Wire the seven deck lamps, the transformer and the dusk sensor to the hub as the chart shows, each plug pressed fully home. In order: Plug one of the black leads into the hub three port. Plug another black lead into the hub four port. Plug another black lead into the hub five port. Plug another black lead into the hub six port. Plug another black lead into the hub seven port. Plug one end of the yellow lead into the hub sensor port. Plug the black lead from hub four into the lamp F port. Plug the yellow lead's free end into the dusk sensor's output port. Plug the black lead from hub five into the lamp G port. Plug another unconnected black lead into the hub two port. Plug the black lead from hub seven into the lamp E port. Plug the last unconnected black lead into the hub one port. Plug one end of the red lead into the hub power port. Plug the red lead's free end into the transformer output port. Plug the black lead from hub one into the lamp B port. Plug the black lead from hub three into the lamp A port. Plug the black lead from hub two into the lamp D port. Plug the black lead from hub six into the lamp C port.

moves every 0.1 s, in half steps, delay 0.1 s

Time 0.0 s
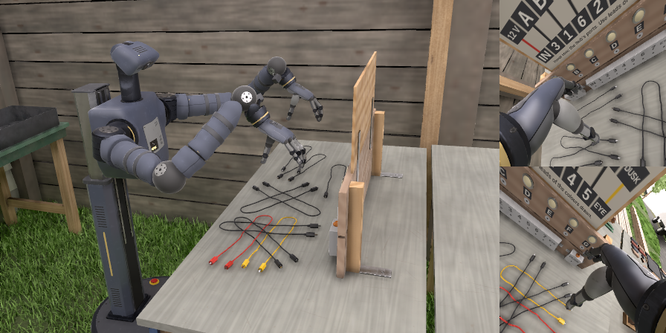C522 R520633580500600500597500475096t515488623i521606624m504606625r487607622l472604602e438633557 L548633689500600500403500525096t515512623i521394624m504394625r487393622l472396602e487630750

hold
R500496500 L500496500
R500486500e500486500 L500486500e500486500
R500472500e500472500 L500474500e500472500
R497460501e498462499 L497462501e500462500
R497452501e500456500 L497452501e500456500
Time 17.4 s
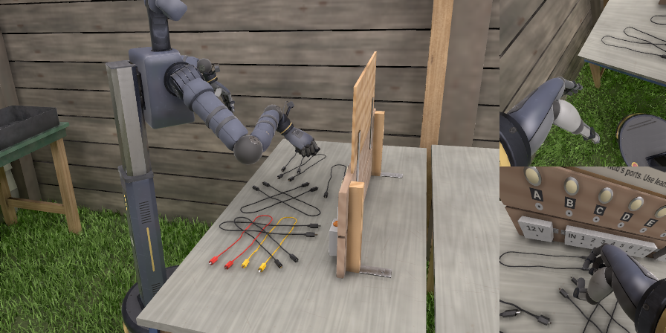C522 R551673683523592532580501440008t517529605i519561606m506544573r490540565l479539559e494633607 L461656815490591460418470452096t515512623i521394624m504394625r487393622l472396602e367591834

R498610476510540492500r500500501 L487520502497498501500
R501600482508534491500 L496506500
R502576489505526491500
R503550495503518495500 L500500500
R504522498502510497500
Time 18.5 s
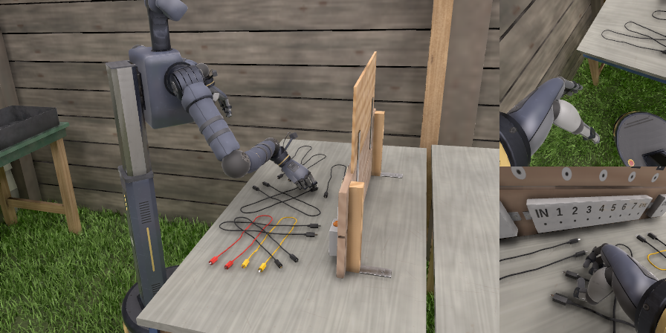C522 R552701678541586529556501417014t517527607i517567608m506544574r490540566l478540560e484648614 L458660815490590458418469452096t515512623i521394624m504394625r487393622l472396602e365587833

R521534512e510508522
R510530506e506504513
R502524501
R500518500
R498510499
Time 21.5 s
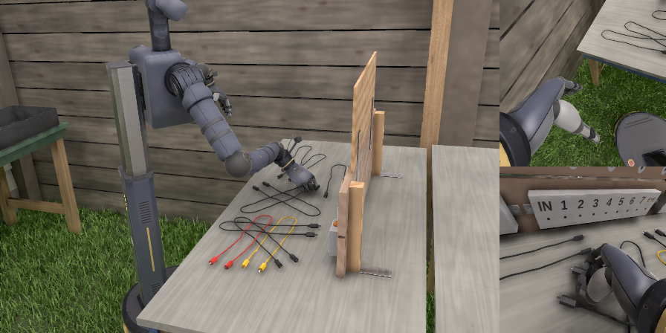C522 R556704680540587529554503416001t518535606i518558607m506544564r490541557l478541552e485650618 L458660815490590458418469452096t515512623i521394624m504394625r487393622l472396602e365587833

R476420493509532508500t502510494i502491495r500501499e511496504
R470416484513542510500t502512493i502489494m500501500r499502500
R472430465516546512500t502515491i502488493
R480450444517548510500t502517490i503486492
R502478429518548509500t502519489i503484491
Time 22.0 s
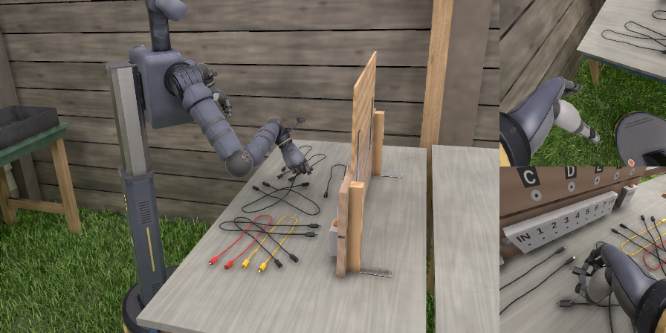C522 R550685676542587525526515405002t517534606i519558607m506545562r490543556l478542551e486650619 L458660815490590458418469452096t515512623i521394624m504394625r487393622l472396602e365587833

R529504424518548506500t503520487i504483489e491498488
R554524429519548504500t503518489i503484490e502500501
R568534440518546501500t502514492i502488493r500500499e509504517
R568540457514538499500t502510495i502491496m500501499e515506525
R559544468510528499500t502512494i501489495
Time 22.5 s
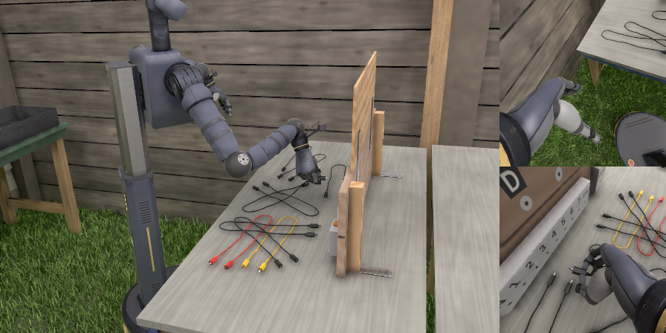C522 R562688656549585520478533408002t517534606i520558607m506545562r490543556l478542551e485650618 L458660815490590458418469452096t515512623i521394624m504394625r487393622l472396602e365587833

R541540478505516499500t502514492i501488493
R525528489503506499500t503516490i502486491m500500501
R511516497t503518489i503484490
Ri503485491
R500500500t502513493i502489494m500500499
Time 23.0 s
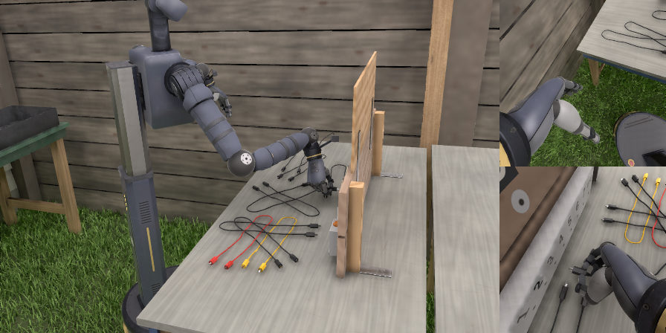C522 R570696652551584518469537412002t518534606i519558607m506546562r490543555l478542550e488651623 L458660815490590458418469452096t515512623i521394624m504394625r487393622l472396602e365587833

Rt502509496i501493497
R501500498500502500500
R514500497500504500500i499492496m500500501
R526500495501506498500t502509495
R527500493
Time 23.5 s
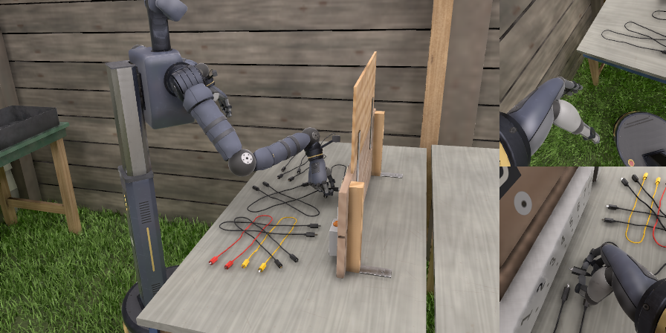C522 R571696652551584517468537413003t518534606i519558607m506546561r490543555l478542550e488651624 L458660815490590458418469452096t515512623i521394624m504394625r487393622l472396602e365587833

R526500492
R520500491
R515498495
R512498495
R511500497
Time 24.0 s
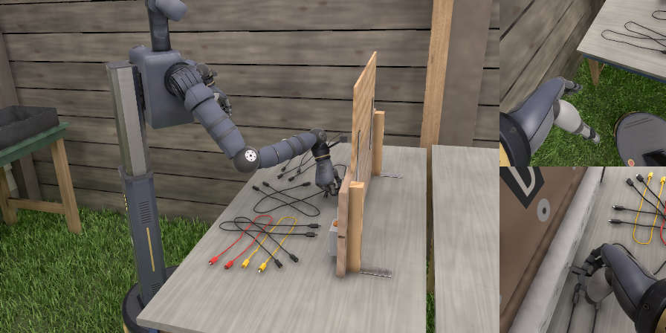C522 R578696650552584517467538414003t519534606i518558607m506546563r490543555l478542550e492650626 L458660815490590458418469452096t515512623i521394624m504394625r487393622l472396602e365587833

R511498497t501510495
R514498497t501512494i502490495m500499500
R519498495t502514492i503488493
R522498494t502516491i503486491
R522498494t504517490i503483489
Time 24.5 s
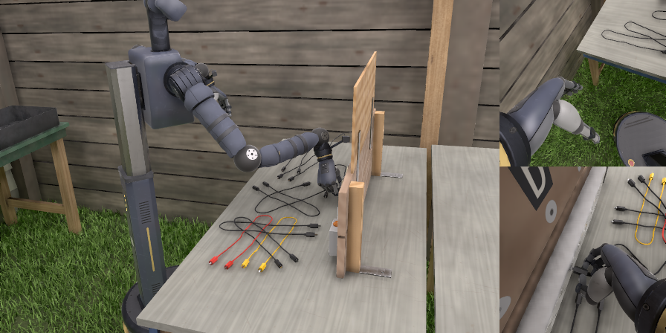C522 R580696650552584517467538414002t517535605i519558607m506545563r490543555l478542550e493649627 L458660815490590458418469452096t515512623i521394624m504394625r487393622l472396602e365587833

R521496496t505518490i502481487
R518496497
R516498496t506517491i504481488
hold
R511496497
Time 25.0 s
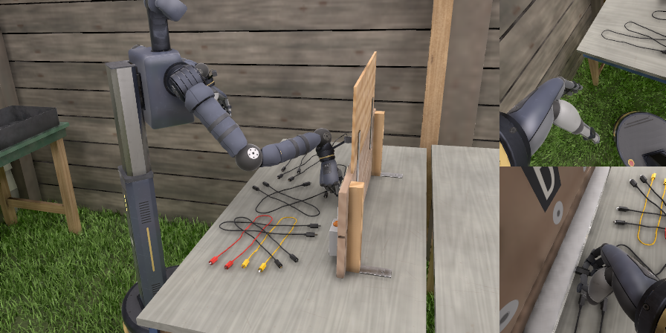C522 R582696649551584517466537414001t515536604i518559607m506545563r490543555l478542550e494648628 L458660815490590458418469452096t515512623i521394624m504394625r487393622l472396602e365587833

hold
hold
R505498499t505513494i503485491
R501498498t502505498i501494497
R499498497t500499500i500501500
Rt499498500i500502500
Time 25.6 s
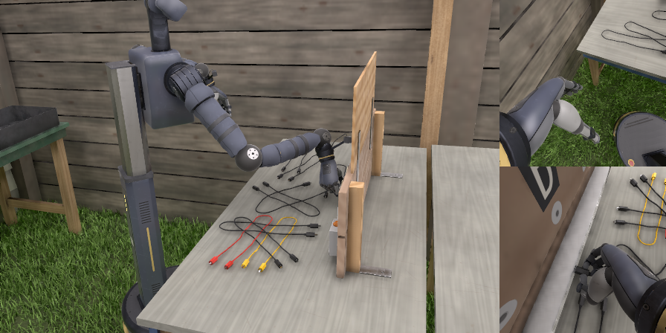C522 R581696649552584517467538414001t516536604i518559607m506545563r490543555l478542550e494649628 L458660815490590458418469452096t515512623i521394624m504394625r487393622l472396602e365587833

Rt500496501i500503500
Rt500495501i500503499
R496494500t501493501i499506500m500499505r500498504l500498504
R487486499t501495501m500499506r500499503l500499503
R476472497504498500500m500500506r500498507l501498506e487494471
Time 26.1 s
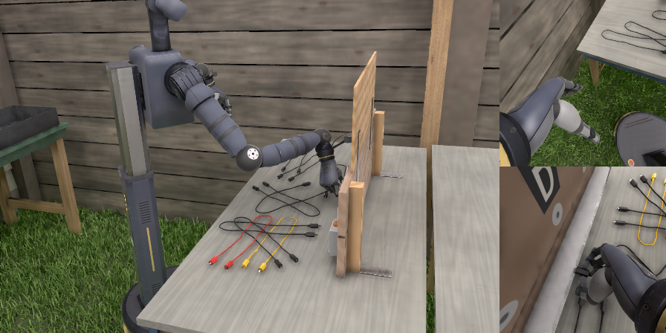C522 R581695649552584517467538413009t515530605i518564607m506544563r490543556l478542551e494649627 L458660815490590458418469452096t515512623i521394624m504394625r487393622l472396602e365587833

R465460493509494501500t502499500m500500506r500499504l501499502
R445456483519486500500t501500500m500500506l501498504
R425460469525480501500r500500502l501499503
R414468449522478502500r500500502
R411482431515478502500r500500502
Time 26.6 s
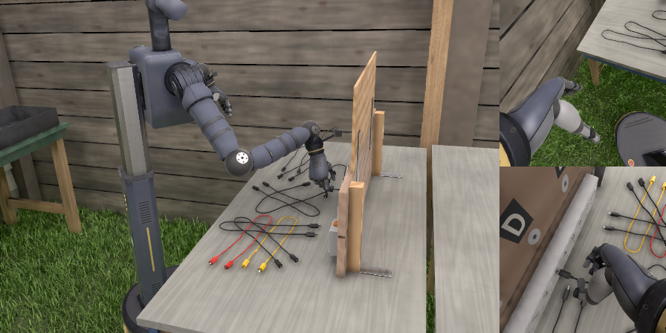C522 R571687647550582529473546416014t517527606i517567607m506544573r490541562l479539557e483647613 L458660815490590458418469452096t515512623i521394624m504394625r487393622l472396602e365587833

R416494418502482501500r500500502l500500501e404460411
R425504411488484500500r500500502e412456425
R436520408474488501500e426460444
R445534409462492498500e441468463
R460552423449496495500e465484481
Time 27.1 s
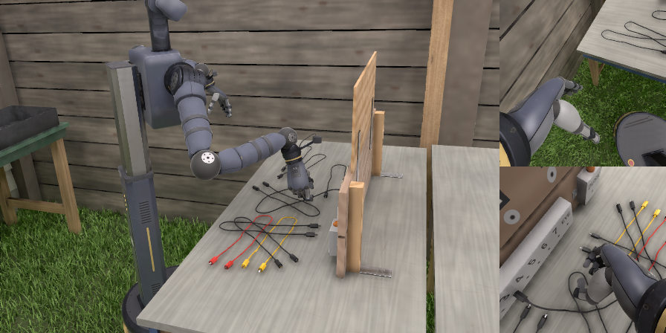C522 R547685624543583536488545411014t517527606i517567608m506544574r490541566l479539559e459638591 L458660815490590458418469452096t515512623i521394624m504394625r487393622l472396602e365587833

R475564441442500491500e490504501
R491558464451502489500e507518516
R500544484466502491500
R502526497481502496500
hold
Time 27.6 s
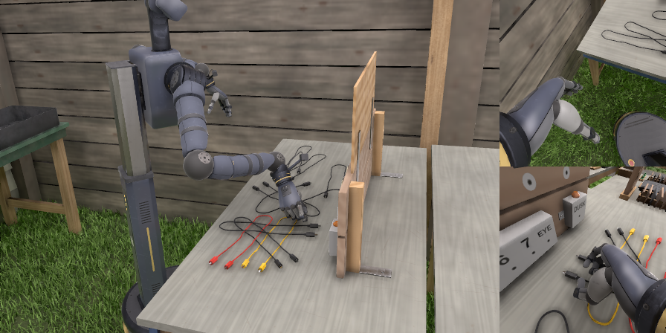C522 R542699608549587500491505401014t517527606i517567608m506544574r490541566l479539559e456638591 L458660815490590458418469452096t515512623i521394624m504394625r487393622l472396602e365587833

R500500500498500499500
hold
hold
R517518499
R529536499500502500500
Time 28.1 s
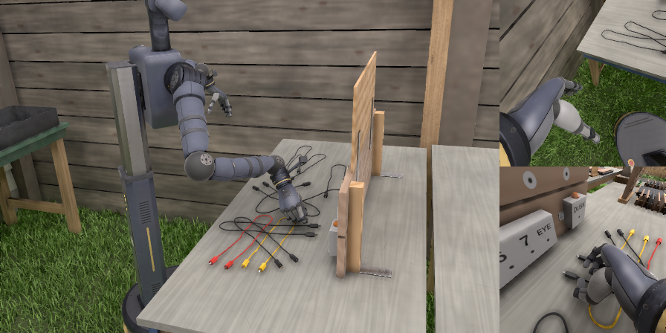C522 R542700608550587497491502400014t517527606i517567608m506544574r490541566l479539559e456639592 L458660815490590458418469452096t515512623i521394624m504394625r487393622l472396602e365587833

R524538498
R513530498
R504524500
R499518502
R500510500
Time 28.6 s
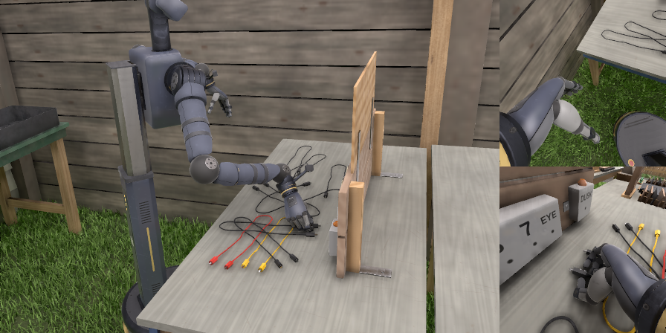C522 R547708608550587496490502401014t517527606i517567608m506544574r490541566l479539559e459644597 L458660815490590458418469452096t515512623i521394624m504394625r487393622l472396602e365587833

hold
Rt500500501
Ri500500501
Rt500503501i500497501
Rt500504501i500496501
hold
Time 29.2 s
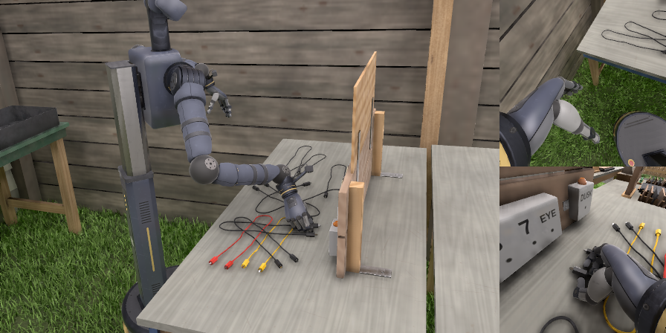C522 R547709608550586496490501401013t518527606i518567607m506544574r490541566l479539559e459645597 L458660815490590458418469452096t515512623i521394624m504394625r487393622l472396602e365587833

Rt500503500i500496501
Ri500496501
Rt499502500i500496501
Rt499502500i500496501
Rt499503500i500496500
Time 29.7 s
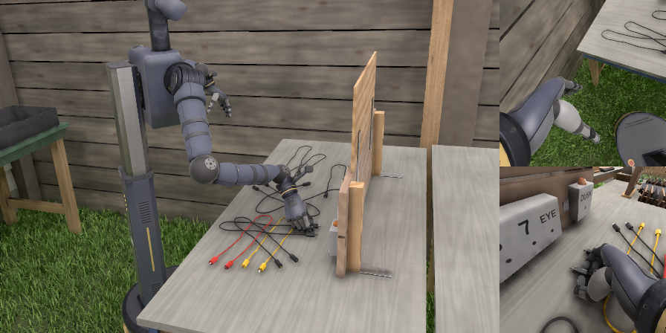C522 R547709608550586496490501401007t518531606i518562607m506544574r490541566l479539559e459645597 L458660815490590458418469452096t515512623i521394624m504394625r487393622l472396602e365587833

Rt500499500i500500501
Rt500507497i501493497m500500499r500500499l500501499
Rt501515492i503486492m500500497r500500497l501501498
R499508502t502521488i504481488l501501497
Ri503482489m500500497r500500497
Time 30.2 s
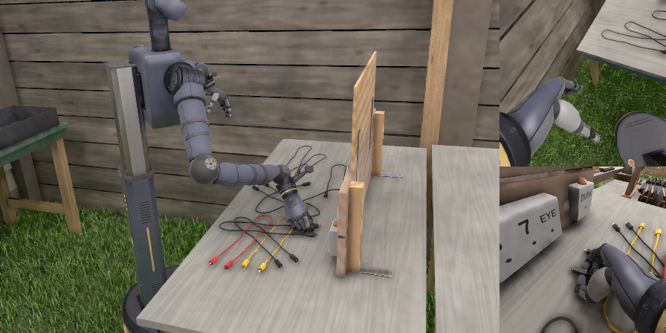C522 R547709608550586496490501401003t518534606i519559607m506544573r490541565l479539558e459645597 L458660815490590458418469452096t515512623i521394624m504394625r487393622l472396602e365587833

Rm500500497r500500497l501500498
Rm500500497l500500498
Rm500500497r500500497l500500498
Rt502519489i503482490m500500497l500500498
Re503496495
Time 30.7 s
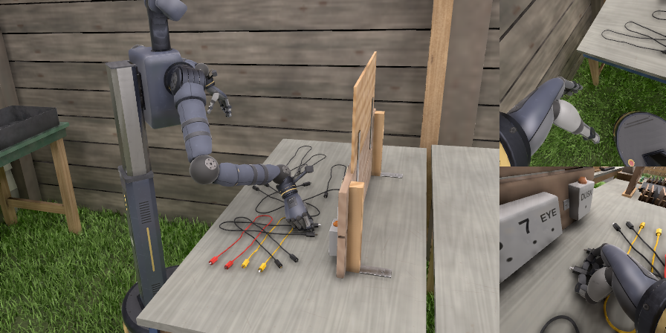C522 R547709608550586496490502401001t518535605i519558606m506544568r490541560l479540554e459645597 L458660815490590458418469452096t515512623i521394624m504394625r487393622l472396602e365587833

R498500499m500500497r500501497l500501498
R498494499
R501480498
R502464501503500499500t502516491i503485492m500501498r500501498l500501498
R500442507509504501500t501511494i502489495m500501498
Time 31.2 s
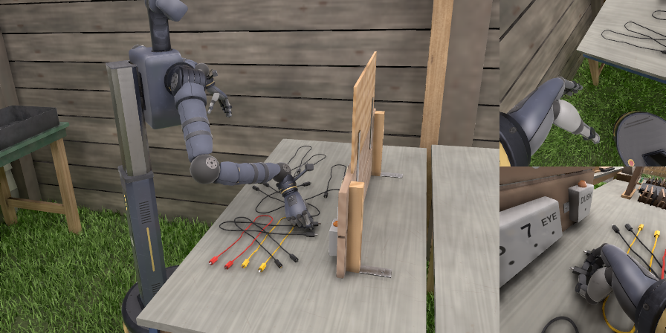C522 R547706608550587497490502401001t518535606i519558607m506544564r490541557l478541552e460644596 L458660815490590458418469452096t515512623i521394624m504394625r487393622l472396602e365587833

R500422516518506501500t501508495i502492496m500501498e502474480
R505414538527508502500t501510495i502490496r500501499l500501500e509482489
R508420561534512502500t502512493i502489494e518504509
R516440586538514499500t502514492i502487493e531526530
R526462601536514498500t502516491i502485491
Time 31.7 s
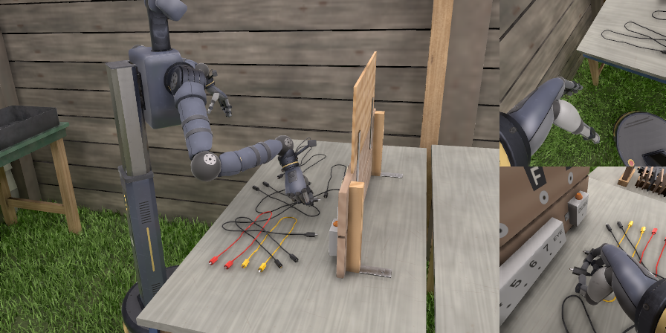C522 R548686618550586512482524405002t517535606i520558607m506545562r490543555l478542551e461640593 L458660815490590458418469452096t515512623i521394624m504394625r487393622l472396602e365587833

R543490600537512496500i502486492
R556512589536512494500t502513493i503488493
R563536563532512493500t502510495i502491495
R561552534525508494500t502512494i502489494e525522545
R546552513516504496500t502514492i502487493e515510525
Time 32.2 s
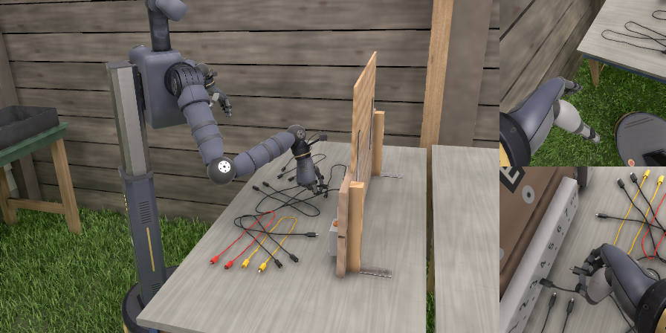C522 R561688642555577532473553420002t518534606i519558607m506545562r490543555l478542551e471652610 L458660815490590458418469452096t515512623i521394624m504394625r487393622l472396602e365587833

R526540499t502517491i501485491
R509522496t502520488i499483489
R504506498t503519489i498484490
Rt503517490i500484491
Rt502512494i501488494r499501499l500500499
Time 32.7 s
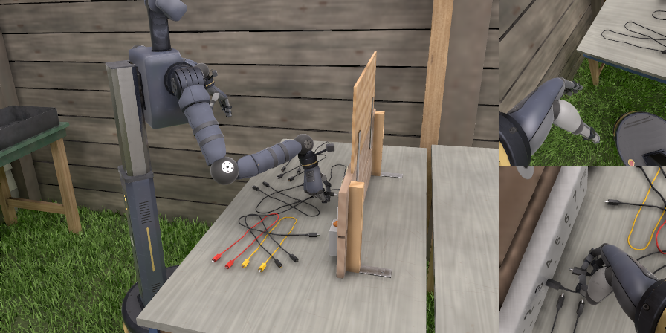C522 R567695643557574535473557423002t517535606i519558608m506545562r490543555l478542551e474653614 L458660815490590458418469452096t515512623i521394624m504394625r487393622l472396602e365587833

R498500499t502510495i502490495
hold
Rr500500501l501500501
hold
hold
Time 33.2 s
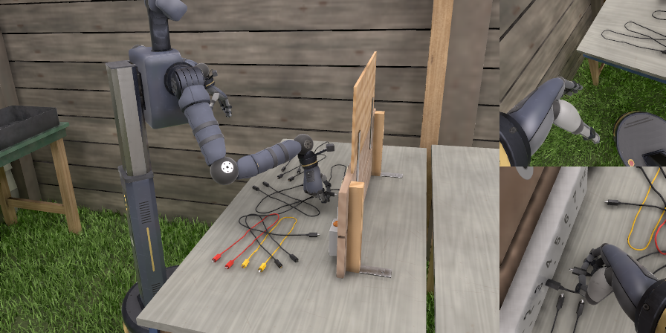C522 R566695643557574535473557423002t517534607i519558608m506545562r490543556l478542551e474653614 L458660815490590458418469452096t515512623i521394624m504394625r487393622l472396602e365587833

hold
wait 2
R516498496502508501500
R530498492502512504500
R533498492501508503500
R526500492
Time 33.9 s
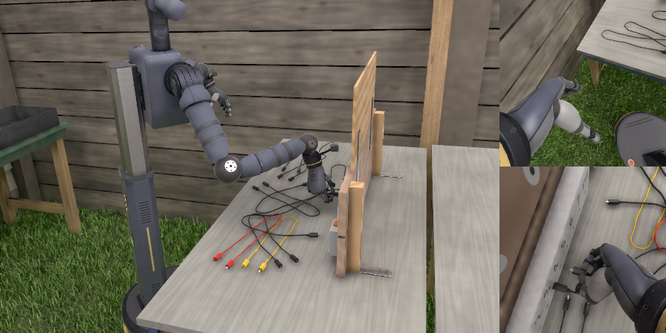C522 R571695642557575533468558425002t517534607i519558608m506545562r490543556l478542551e477653616 L458660815490590458418469452096t515512623i521394624m504394625r487393622l472396602e365587833

R518498492
R516498493
R512500495
R511500497
R514498497t502513493i502488493m500500501
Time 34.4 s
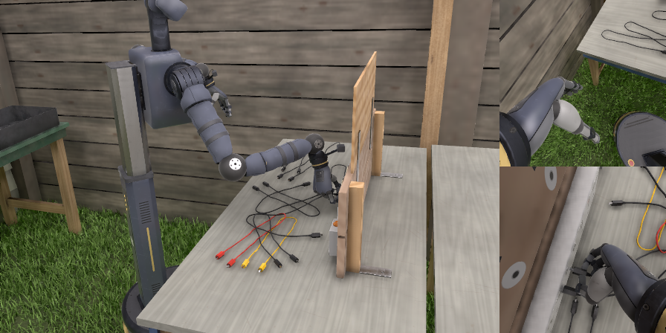C522 R575695640557575533468557425002t517535606i519558608m506545562r490543556l478542551e481652618 L458660815490590458418469452096t515512623i521394624m504394625r487393622l472396602e365587833

R516496496t502515492i502486492
R521496496t503517491i502484490
R523496497t504518489i500482488
R521498496500500500500t505520488i503480486
R521496496i505479486
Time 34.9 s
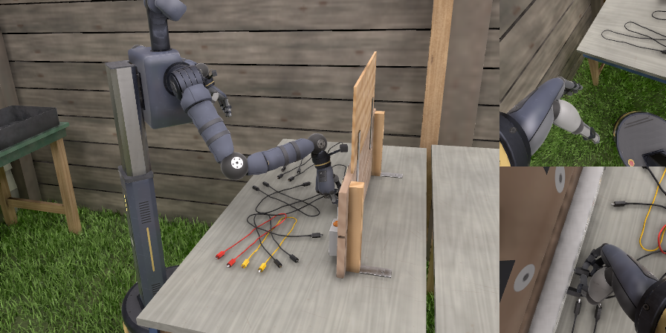C522 R577695639557575533467557425002t514536605i518559608m506545563r490543556l478542551e483652619 L458660815490590458418469452096t515512623i521394624m504394625r487393622l472396602e365587833

Rt506520488
R516496496
hold
hold
R505498499t506518490i504481488
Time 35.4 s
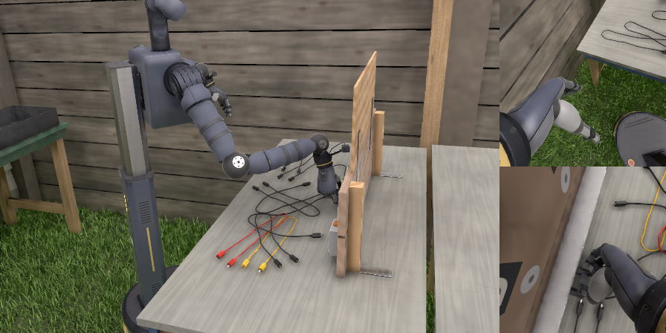C522 R578695639557576532467557425001t514536605i518559608m506545563r490543556l478542551e484651619 L458660815490590458418469452096t515512623i521394624m504394625r487393622l472396602e365587833

R499500497t504507497i502491494m500499505r500500503l501498503
Rt503495500i500504498m500498508r500496506l501498506
R501500498t502492501i499508499m500499507r500497509l501498507
Rt503490502i499510500m500501504l500499505
R498498499t501493501i499507501m500501503r500500504l500499503
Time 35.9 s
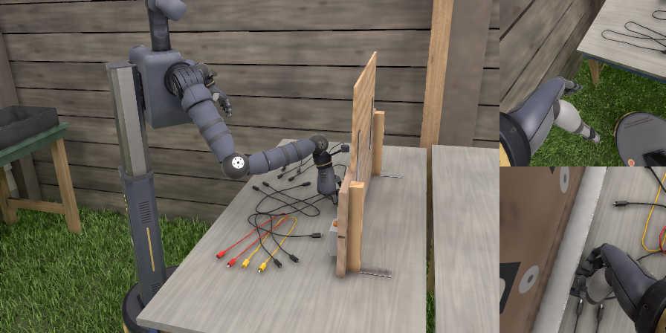C522 R578695639557575533467557425008t517531606i518564607m506543570r490540563l479540557e483652619 L458660815490590458418469452096t515512623i521394624m504394625r487393622l472396602e365587833

R492494498t500498500i499502501m500500504r500500502
R486488496i500499500
R475474495503502499500l500500501e482496475
R460462493505502499500
R439454489510504499500
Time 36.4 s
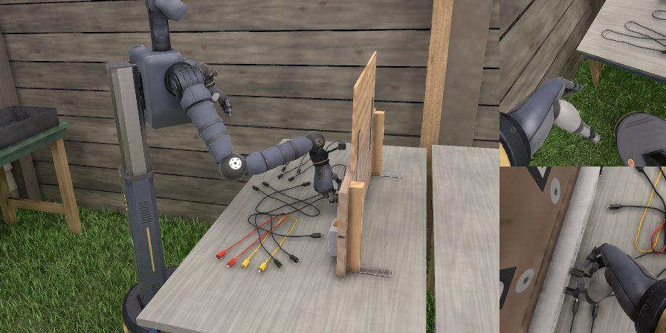C522 R574691638558575533467558426014t517527606i517567608m506544574r490540566l478539559e481651616 L458660815490590458418469452096t515512623i521394624m504394625r487393622l472396602e365587833

R421452484513506498500
R407458468513508498500
R401466451510512499500
R408476431506514501500e404492462
R416484418502516501500e409486465
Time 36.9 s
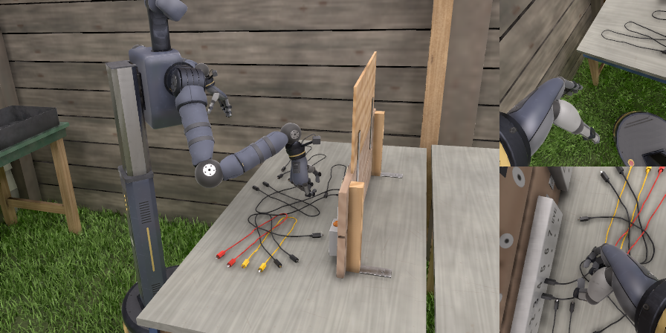C522 R554680631561570536463566434014t517527606i517567607m506544574r490540566l478539560e462652606 L458660815490590458418469452096t515512623i521394624m504394625r487393622l472396602e365587833

R424490408495516504500
R431496401491518507500
R438502398487520511500
R443508396480522514500e457476479
R451516394475524515500e472474476
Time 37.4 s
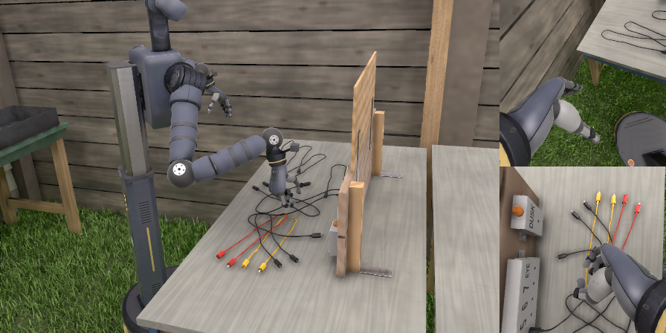C522 R534678605563575522450560438014t517527606i517567607m506544574r490540566l478539560e441648599 L458660815490590458418469452096t515512623i521394624m504394625r487393622l472396602e365587833

R458526394471526518500e486478480
R467536399468526523500e509482482
R476548404463528527500e531484483
R488564418461530530500e552498494
R497572435462528529500e567524521
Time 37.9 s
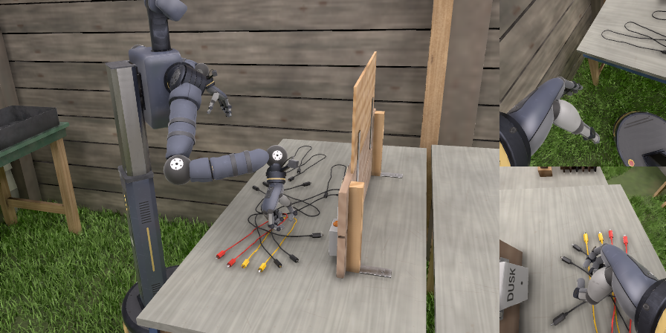C522 R523687575549586486427532440014t517527606i517567607m506544574r490540566l478539560e439642593 L458660815490590458418469452096t515512623i521394624m504394625r487393622l472396602e365587833

R504562458468520523500e561538539
R507546481478514517500e549536539
R504524493488508509500e530522525
hold
R499500502
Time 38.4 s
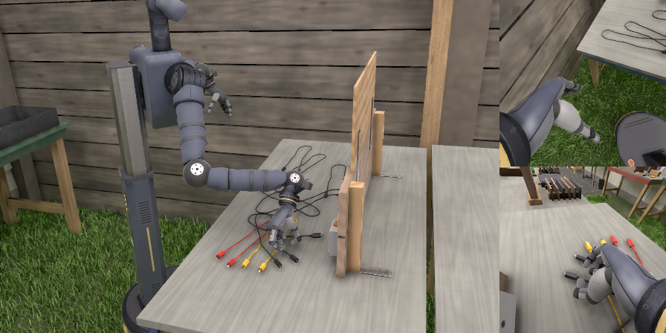C522 R522701564528586458414503449014t517527606i517567607m506544574r490540566l478539560e453649600 L458660815490590458418469452096t515512623i521394624m504394625r487393622l472396602e365587833

hold
hold
hold
R512516488499498502500e514508511
R519532476501498503500e524514522
R516538481501498503500e523512520
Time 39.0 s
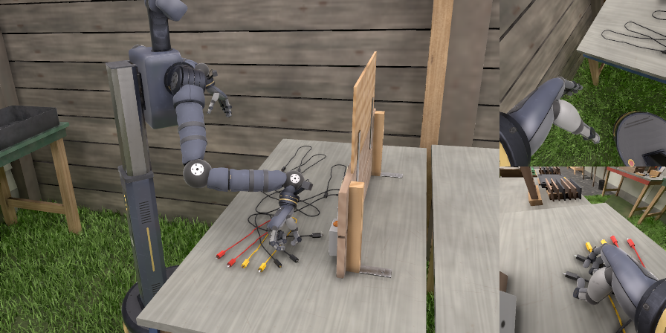C522 R523702563528586457414502449014t517527606i517567607m506544574r490540566l478539560e454650601 L458660815490590458418469452096t515512623i521394624m504394625r487393622l472396602e365587833

R508532491
R502524497
R501518498
R500510500
hold
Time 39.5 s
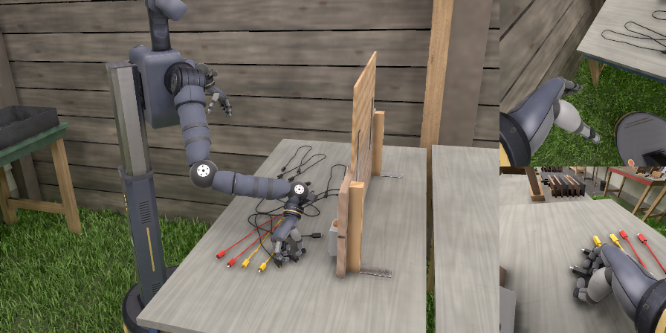C522 R525709560527587458415501448014t517527606i517567607m506544574r490540566l478539560e458652605 L458660815490590458418469452096t515512623i521394624m504394625r487393622l472396602e365587833

hold
Ri499500501
Rt500503500i500497501
Rt500504501i500496501
hold
